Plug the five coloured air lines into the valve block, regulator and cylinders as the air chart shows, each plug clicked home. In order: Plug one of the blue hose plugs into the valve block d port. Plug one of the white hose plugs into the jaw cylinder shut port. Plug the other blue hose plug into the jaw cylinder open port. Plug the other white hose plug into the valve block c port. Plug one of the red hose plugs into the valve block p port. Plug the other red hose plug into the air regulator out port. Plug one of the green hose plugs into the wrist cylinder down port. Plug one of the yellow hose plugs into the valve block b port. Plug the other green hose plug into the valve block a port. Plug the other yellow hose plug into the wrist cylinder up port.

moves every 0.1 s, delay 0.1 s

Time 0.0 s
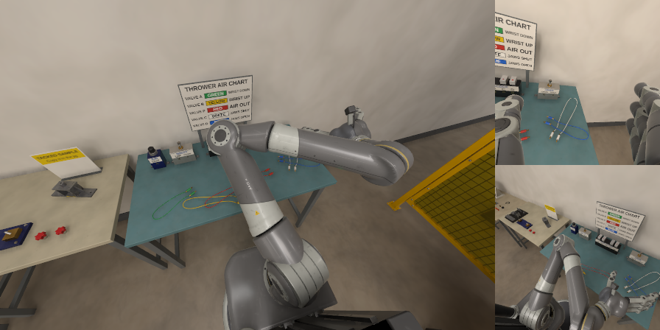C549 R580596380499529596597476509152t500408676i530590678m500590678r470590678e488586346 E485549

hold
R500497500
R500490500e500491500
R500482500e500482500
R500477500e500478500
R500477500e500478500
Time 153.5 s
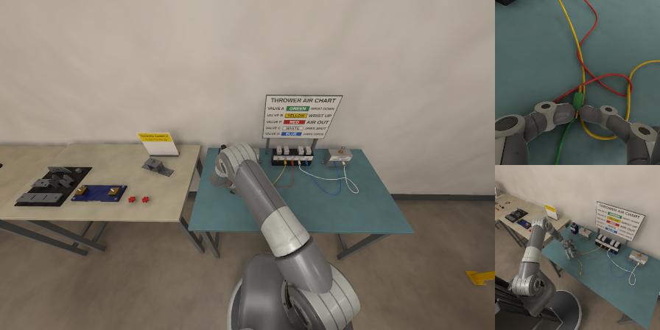C549 R513731392569571516537484408005t500484659i530617663m500513660r470616664e496599336 E506549

Ri500492506r500492505
Rt500521485i500492505r500492505
R500498500i500492505r500492505
R500494500i500492505r500492505
R502488501500498500500t500520486i500492505m500478485r500492505
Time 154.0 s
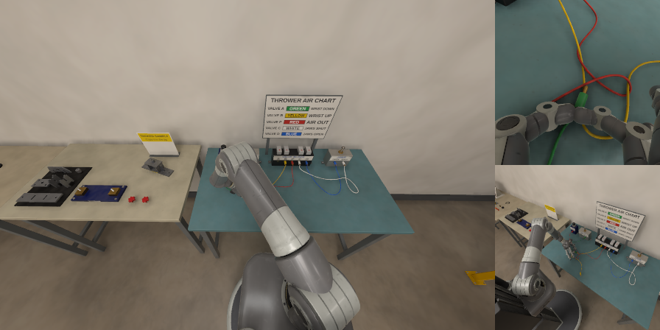C549 R513730391569571515537484408000t500487657i530605671m500504655r470605671e496598336 E506549

R504484503500496500500i500493504r500491504
R508483506499494499500m500477485r500492504
R507488506t500519487
R503496502499499500500i500498500m500476484
R500500500i500498500
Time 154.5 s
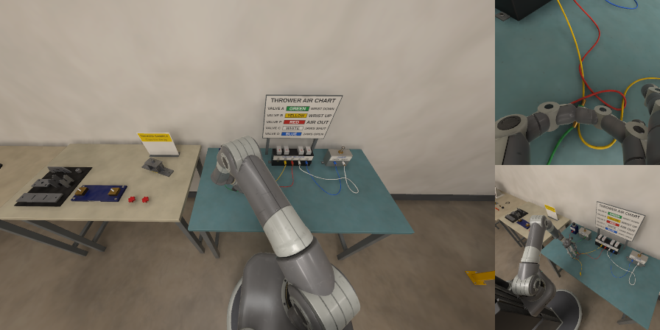C549 R516723394568571519543483411000t500488658i530598675m500505656r470595676e499592335 E506549

Rt500518487i500497501m500477484r500498501
Rt500516488i500497502m500480486r500497501
R500500499500502500500t500507492i500507497m500491493r500508496
R499501498500505500500t500494498i500517491m500508501r500523486
R497502498501508500500t500487500i500528481m500518504r500523486
R496503497501510500500t500487501i500521485m500519505r500516490
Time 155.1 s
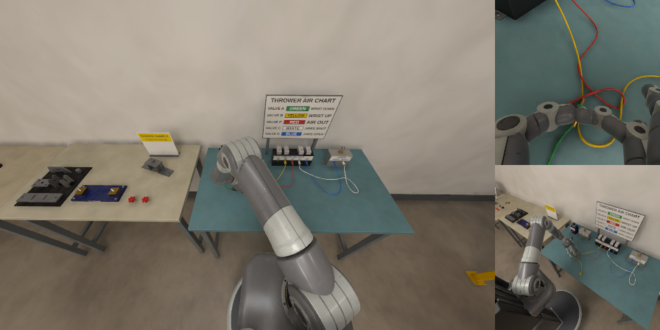C549 R515723393569571515538483409000t500485657i530607671m500507655r470608669e498594335 E506549

R495504496501512500500t500491501i500513490m500512503r500510492e505514508
R495505495501514500500i500505495m500504501r500508494e510516511
R496504497500513500500t500499501r500506495e511516511
R497503497500510500500t500501501r500504497e511513510
R498502497500507500500m500499500
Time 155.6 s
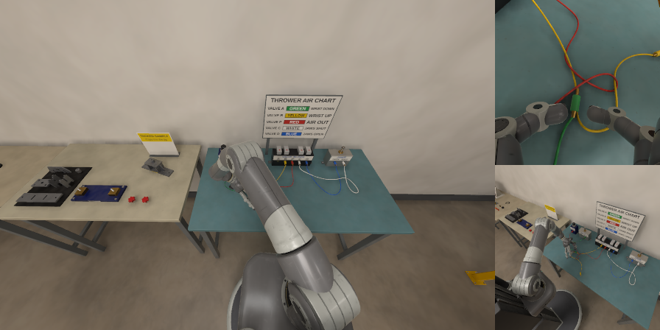C549 R512725391571570500516484403024t500475658i530621660m500523660r470624658e503602340 E506549

R499502498500505500500i500503497e506506504
Rt500501500i500503497
Ri500503497
Rt500501500i500506494m500499501
Ri500507494
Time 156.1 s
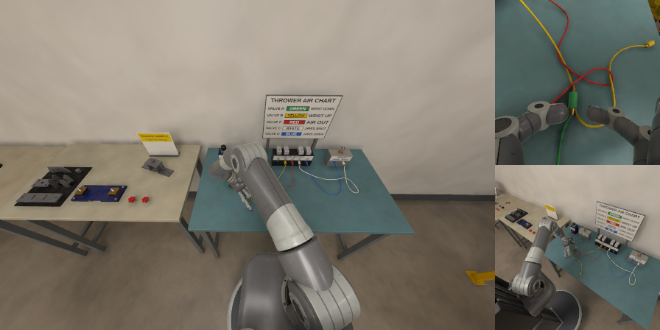C549 R512726390571570496510484402022t500476658i530618663m500522660r470625657e504603342 E506549

Rm500499500
R503502501i500503497e506502503
R506505502500501500500i500503497e509505505
R508509503500502500500i500503497e509508505
R507509502i500503497e509509506
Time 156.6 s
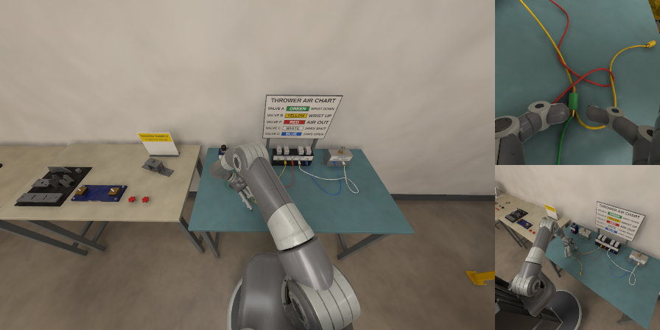C549 R514728390571570495509484402021t500477658i530620661m500521660r470625657e507606343 E506549

R504508501501501500500i500505496e509507505
R503505501e506504503
R501502500e503501501
hold
hold
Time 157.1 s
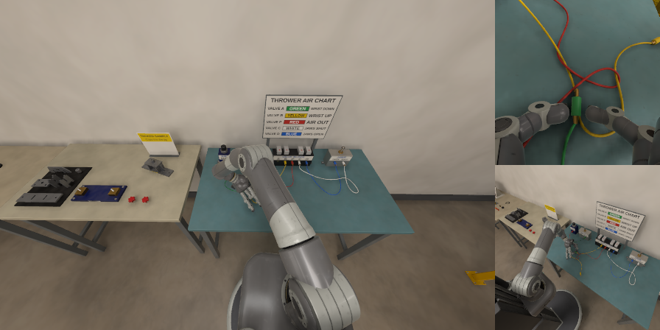C549 R515731391571570495508485401021t500477658i530623659m500521660r470625657e510608345 E506549

Rt500502499i500502498m500499500
Rt500505499m500495500
Rt500505500
Rt500504500i500502498m500495500
Rt500503500m500495500
Rt500503500m500495500
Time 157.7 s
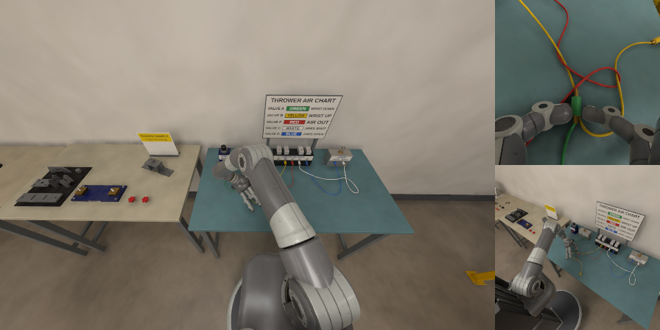C549 R515731391571571495508485401010t500482658i530622659m500515660r470625657e510608345 E506549

Rt500504500m500495500
Rt500501500m500499500
Rt500501498i500502498m500497498r500499501
Rt500504497i500499501m500493496r500496504
Ri500495504m500492496r500492506
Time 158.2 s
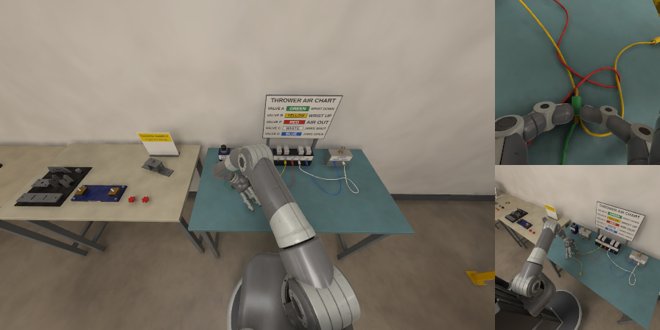C549 R515731391571571495508485401006t500483658i530621660m500513660r470624658e510608345 E506549

Rt500505498i500492506r500492507
Rt500504498i500491507m500493497r500492506
Rt500503499i500492506m500495498r500492506
Rr500495504
Ri500500499
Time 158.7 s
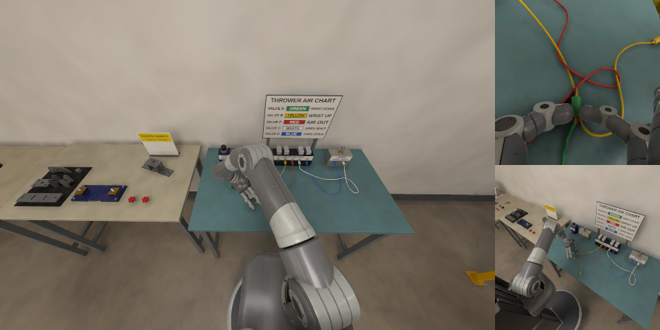C549 R515731391571570495508485402006t500483658i530610669m500512660r470611668e510608345 E506549

Rt500504498i500501499m500494497
Ri500499501m500493497r500499500
R500501500t500505497i500492505m500492496r500498502
R500501500500500500500t500506497i500494504m500491495r500497502
R499500500i500498501m500490495r500493505
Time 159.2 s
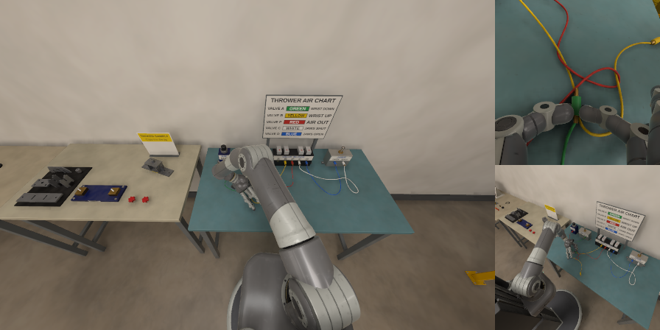C549 R515731391571570494508484402006t500483658i530605672m500512660r470612668e510608345 E506549

R497500501i500498501e503502501
R493500502r500496503e503505502
R491500503i500497502r500498501e500508502
R488501504t500507496i500497502e498508500
R488501504
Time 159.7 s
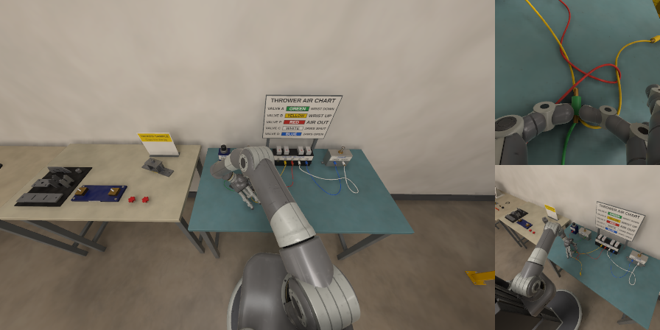C549 R512730392571570494508484402006t500483658i530603673m500512661r470607671e510611346 E506549

R490502504i500499500
R494503503e500507501
R497503502
Ri500498501
R499502500i500496502
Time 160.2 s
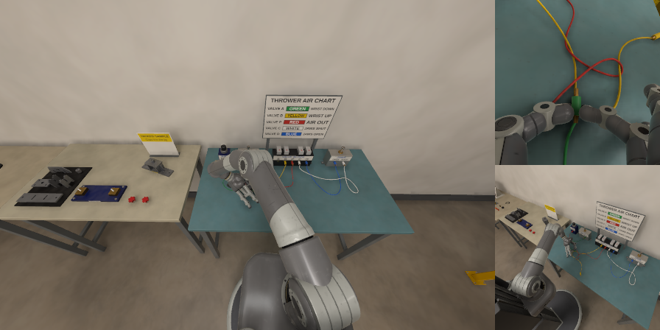C549 R509731393571570494508483402006t500483658i530601674m500512661r470607671e510614346 E506549

hold
R500500500500500500500
hold
hold
hold
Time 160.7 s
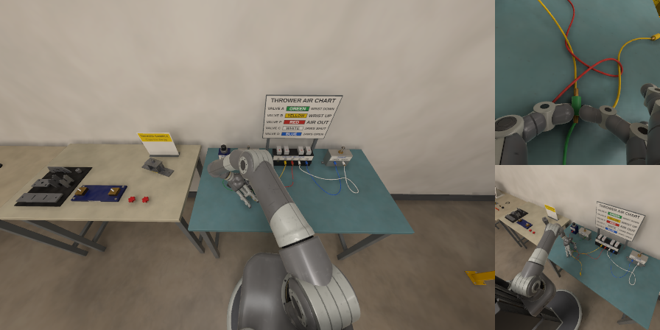C549 R509731393571570493509482402006t500483658i530598675m500512661r470605672e510614346 E506549

hold
R500500500500500500500
hold
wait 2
Rt500506497m500491495r500504497
Rt500502498i500510494m500497497r500506496
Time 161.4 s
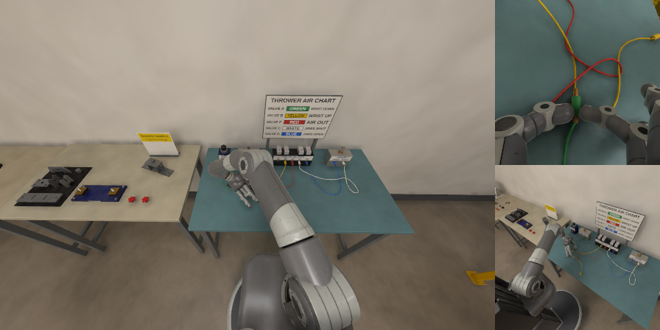C549 R509731393571570493509481402006t500483658i530598675m500512661r470605672e510614346 E506549

Rt500497499i500521487m500504499r500520485
Rt500494500i500520487m500508500r500515489
Rt500494500i500515489m500509500
Rt500496500m500506500r500505496
Ri500509492m500502500r500505496
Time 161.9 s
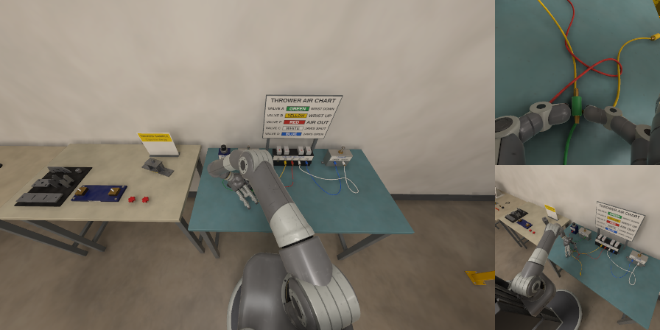C549 R509731393571570493509482402019t500478658i530618663m500520660r470618663e510614346 E506549

Ri500508493r500505496
Ri500505496r500505496
Ri500503497
Ri500501499
Rr500502498
hold
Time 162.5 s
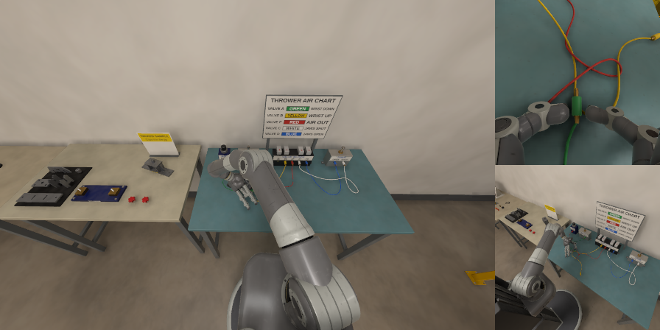C549 R509731393571570493509482402020t500477658i530625656m500521660r470623659e510614346 E506549

hold
R499500499502500500500t500505500m500495500r500502498
R499501498503501500500
Rm500495500
Rt500504500m500495500
Rm500495500
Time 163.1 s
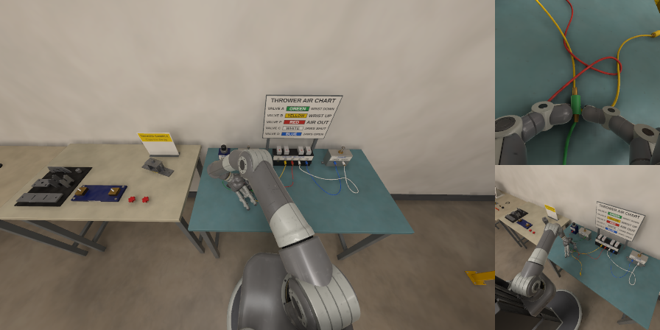C549 R508731393571571494508485402010t500482658i530625656m500515660r470622659e510614346 E506549

Rt500503500m500495500
Rt500499499m500499499
Rt500505496i500497503m500490494r500501499
Rt500511492i500493506m500481487r500497502
Rt500516490i500493506m500475483r500493505
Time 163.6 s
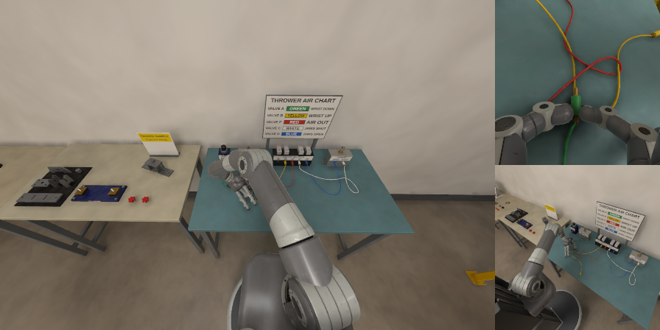C549 R508731393571571494508484402006t500482658i530623659m500512660r470620661e510614346 E506549

R500499500t500513492i500492506m500479486r500490508
R500497500t500511494i500492506m500483490r500491506
R499495500i500492506m500485491r500495503
R497494503500499500500t500513493i500492505m500482489
R494494506499499500500t500510494i500492505m500486492r500495503
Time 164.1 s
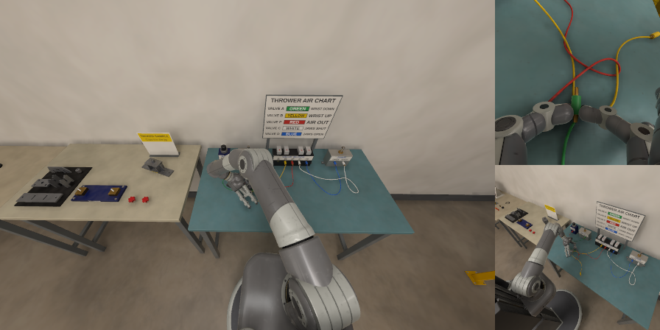C549 R508729393571571495508484402006t500483658i530611668m500512660r470607671e509612346 E506549

R491497509498499500500i500492505r500494503e499513502
R490500511497498499500i500492505e501520502
R493504510498498499500t500510494i500492504m500484491e501521502
R495506506499499500500t500512493i500496502m500481489r500496502e502517502
R498506502t500514491i500497501m500479486r500496502e502510501
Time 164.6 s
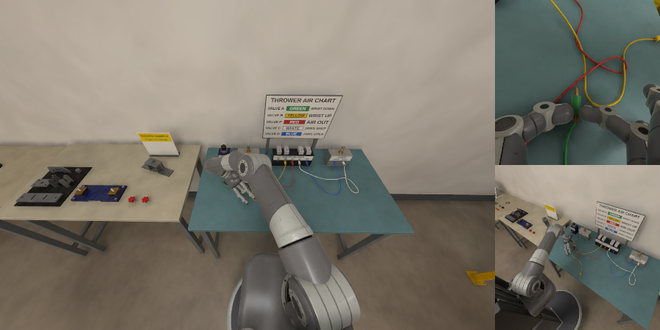C549 R503729398571570493511480403006t500483658i530599675m500512660r470600674e510621347 E506549

R500506500t500511493i500496502m500483490r500495502e503506501
Rm500484491e503503501
Rt500513493i500496501m500480488
R500502500t500515491i500498500m500477485r500495502
Rt500517490m500474483
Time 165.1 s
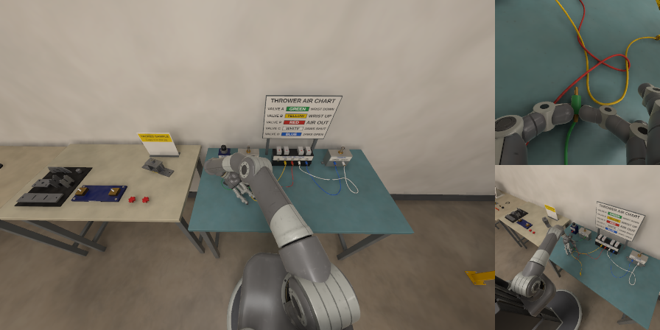C549 R503731398571570493511479403006t500483658i530593677m500512660r470599674e511624347 E506549

R500500500500500500500t500519488i500501500m500472480
hold
Rm500471479
Rt500519487
R500500500500500500500
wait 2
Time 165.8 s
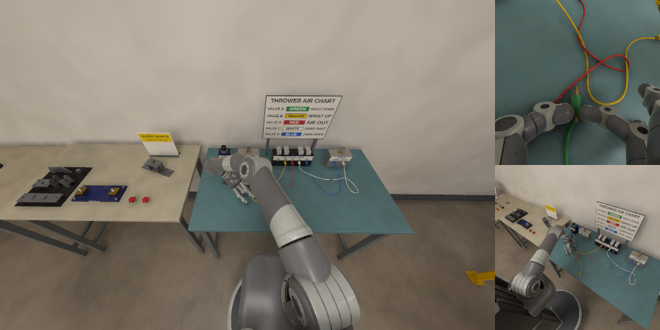C549 R503731398571570492511479403005t500483659i530595676m500512661r470597675e510624347 E506549

hold
R500500500
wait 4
R500500500500500500500t500518488i500502499m500473481r500501500
Rt500510493i500513493m500485489r500506497
Rt500499498i500517491m500501497r500513493
Rt500494499i500521487m500509499r500517490
Rt500493500i500517488m500510500r500516490
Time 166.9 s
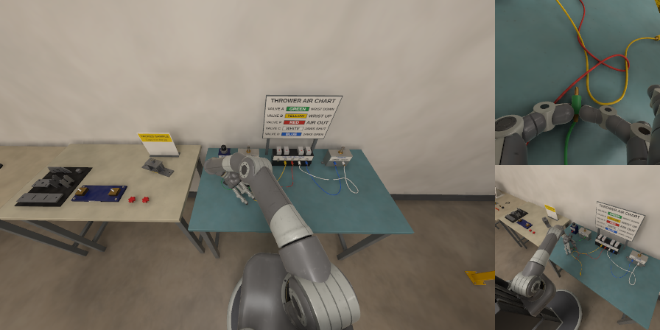C549 R503731398571570492511479403008t500482657i530611668m500514659r470608669e510624347 E506549

Rt500493500i500513490r500515489
Rt500495500i500508493m500503500r500511491
hold
Rm500499500
hold
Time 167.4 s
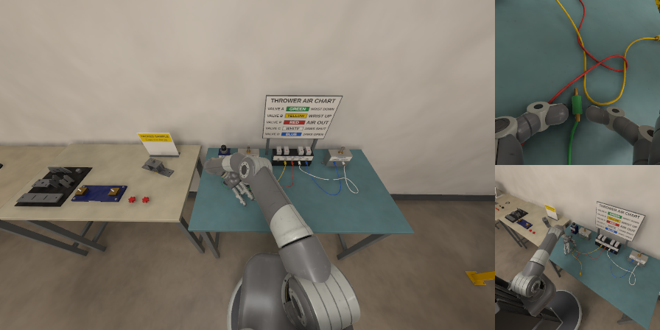C549 R503731398571570493511479403022t500475657i530620661m500521660r470624657e510624347 E506549

Rt500499501i500503497
Ri500503497
Rt500500501
R500501499502498500500i500503497
R500503497505492500500t500501501i500503497
R500503495505490501500i500503497
Ri500507494
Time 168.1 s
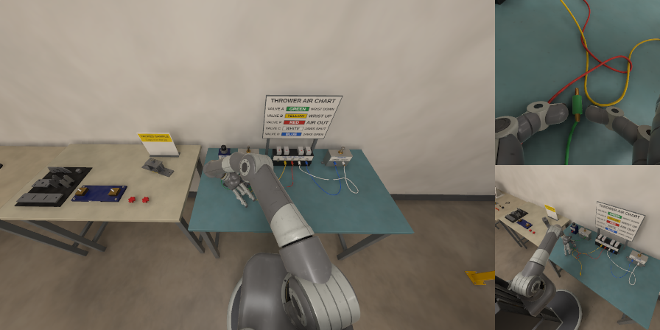C549 R503731397571571503520485403021t500476658i530618663m500521660r470624657e511618347 E506549

Rt500502500
Ri500508493
Ri500503497
Rt500505500m500495500
hold
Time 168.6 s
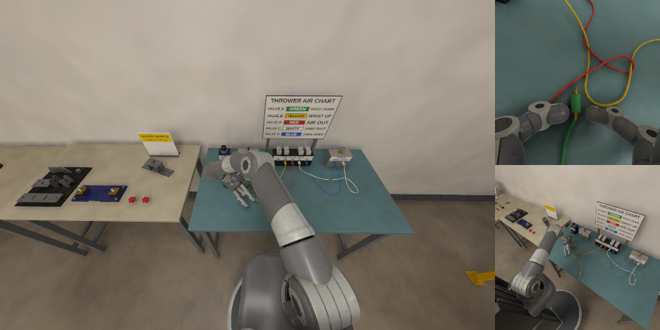C549 R503731397570571504521485403019t500478658i530624657m500520660r470624657e512617347 E506549

R501500500t500505499m500495500
Rt500504499m500495500
R501501500500500499500t500504500m500495500
Rm500495500
Rt500504500m500495500
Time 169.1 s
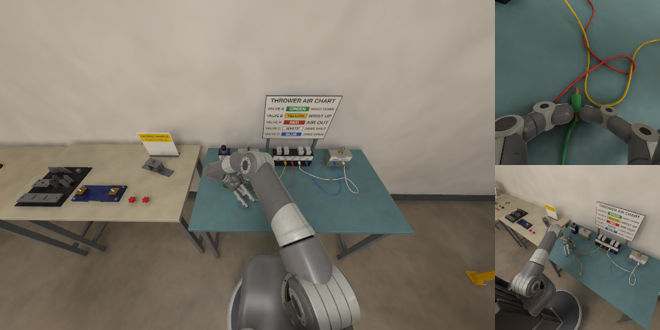C549 R503732397571570504521485403006t500483658i530625657m500513660r470624657e511618347 E506549

R501500499t500506496i500497502m500490494r500498502
Rt500513491i500493506m500478486r500494505
Rt500520486i500493506m500469476r500493506
Ri500492506m500469477r500492506
Ri500492506r500492506
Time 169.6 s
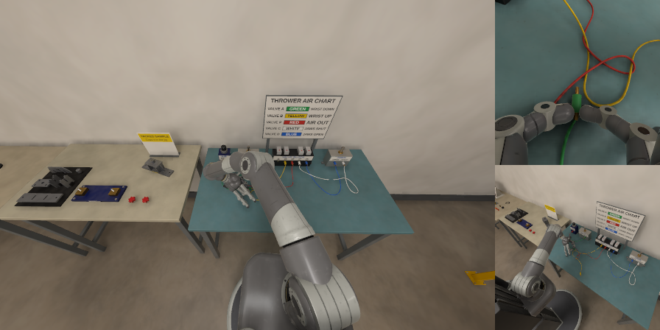C549 R503732397571570504521485403005t500483659i530617663m500512661r470618663e511617347 E506549

Rt500521486i500492506m500469477r500492506
Ri500492505r500492505
Ri500492505m500469477r500492505
Rt500522485i500492505r500492505
Ri500492505r500492505
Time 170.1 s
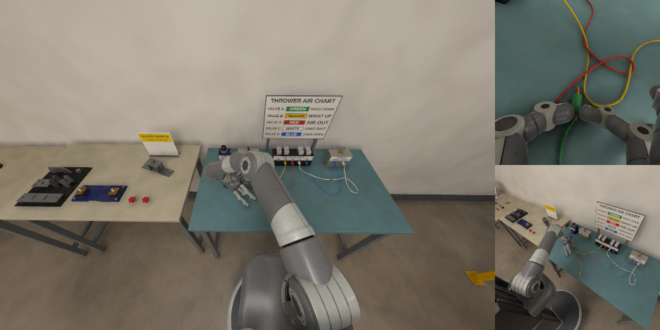C549 R503731397571570504521484403005t500483660i530605671m500512661r470611668e511618347 E506549

Ri500492504m500468477r500492505
hold
Ri500496502r500492505
R500500501i500497501m500468476r500492505
R500497501
R501492501501499500500r500492505
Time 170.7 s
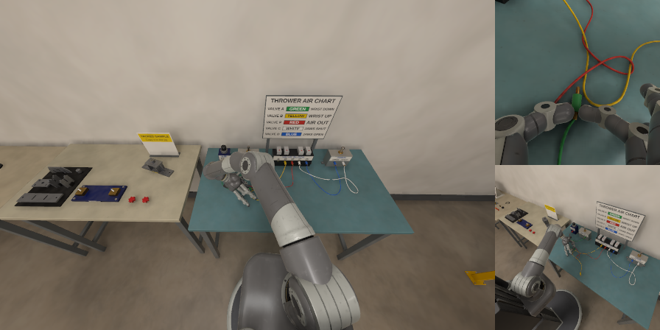C549 R503731397571570503521484404005t500483660i530596676m500512661r470607670e512617347 E506549

R504486502501498500500r500492504
R507482504500495500500
R511480507498492499500r500496502
R516481510497489499500r500496502
R520483513497486499500
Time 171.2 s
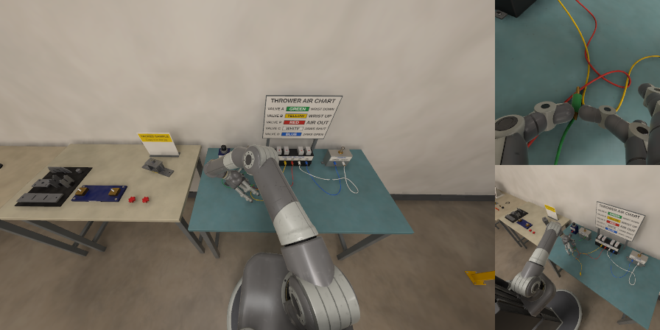C549 R507722400571570509530482406005t500483660i530595676m500512661r470598675e517607347 E506549

R523485513496484498500e525481502
R524488512496483497500
R525492512497483497500
R523495511497483497500
R523498510497483497500
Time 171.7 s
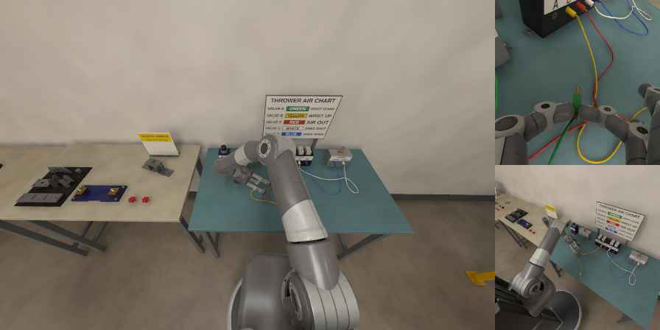C549 R520716407568568527557474422005t500483660i530595676m500511661r470595676e530597348 E506549

R524499510498483497500
R524500509498483497500e527491500
R524500509497483497500e529493500
R525500509497483497500
R525500509498483497500
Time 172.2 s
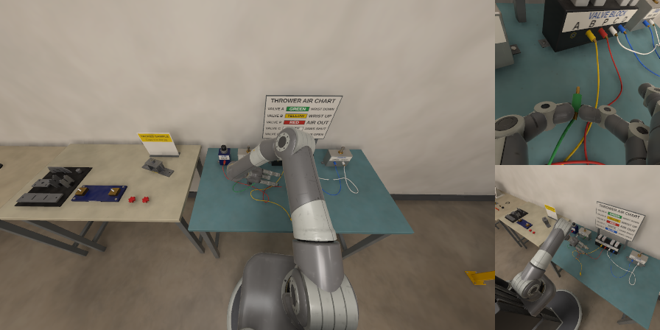C549 R533716413560566545577466447005t500483660i530595676m500511661r470595676e544592348 E506549

R524500510498483496500
R524500511498483496500
R525502512498482497500e531496495
R525503514499482497500e532499495
R524503516500484497500e528501496
